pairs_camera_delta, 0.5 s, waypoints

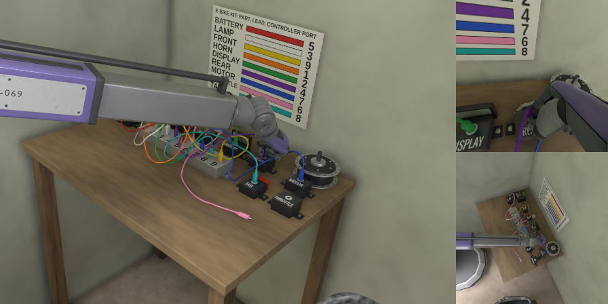R 109 -1 1304, -34 53 78, 92 2 38, 0, tips 13 37 122, 16 59 122, 7 33 71, -8 29 66, -17 31 57. Base. Camera 663, 9 -87 -48

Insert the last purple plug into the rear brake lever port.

position x=+0 y=+0 z=+1 grip=+9 thumb thumb_x=+2 thumb_y=-9 thumb_z=+0 index index_x=-2 index_y=+8 index_z=+1 middle middle_x=+0 middle_y=+4 middle_z=+15 ring ring_x=-1 ring_y=+3 ring_z=+12 little little_x=+0 little_y=+2 little_z=+13 | base forward=+0 left=+0 turn_left=+0.0
